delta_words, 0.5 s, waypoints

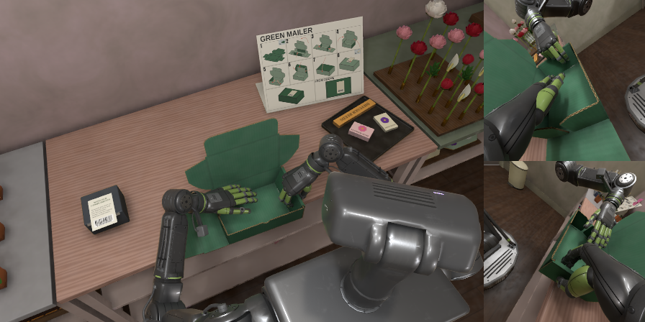R 118 940 542, 1 100 0, -93 1 -36, 16, tips 16 35 122, 24 66 124, 7 66 124, -10 43 57, -22 42 51. L -97 950 497, 11 99 4, -87 11 -49, 29, tips 56 -104 75, 27 -143 97, 5 -153 102, -17 -145 97, -40 -123 85. Base. Camera 1806, -5 80 60, 100 6 0

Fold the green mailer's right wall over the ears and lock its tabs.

R right 5 down 4 away 1 ccw 1 close 15t503527488i498484495m499486495r500500500l501499501 L right 17 up 4 away 5 tipnear 10 tipleft 19 close 1t499500500i500499500m499499500r500501501l500500500 B500499500
